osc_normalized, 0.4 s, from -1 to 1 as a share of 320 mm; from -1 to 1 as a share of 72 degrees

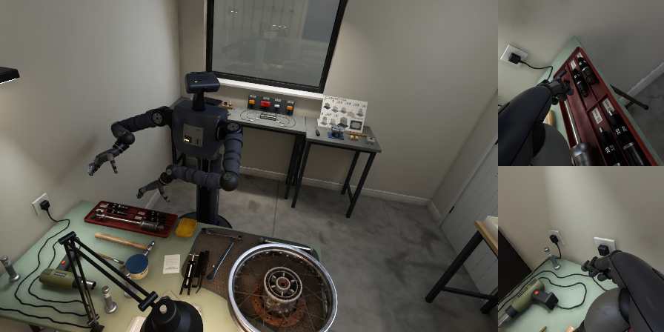R 499 -301 304, 71 41 -57, 50 -86 0, 96, tips 15 -12 123, 21 106 124, 4 106 125, -13 107 122, -28 104 102. L 407 -84 132, 20 3 -98, -15 99 0, 96, tips 15 30 113, 21 -123 113, 4 -124 114, -13 -124 110, -29 -120 89. Base. Camera 1394 668 1157, -82 -20 -54, -31 95 11

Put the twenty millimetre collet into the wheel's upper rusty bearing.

[0.000, 0.000, 0.000, 0.000, 0.000, 0.000, -1.00, 0.000, 0.000, 0.000, 0.000, 0.000, 0.000, 0.000, 0.000, 0.000, 0.000, 0.000, 0.000, 0.000, 0.000, 0.000, -0.002, -0.002, -0.132, 0.000, 0.000, 0.000, -1.00, 0.000, 0.000, 0.000, 0.000, 0.000, 0.000, 0.000, 0.000, 0.000, 0.000, 0.000, 0.000, 0.000, 0.000, 0.000, 0.000, 0.000, 0.000]
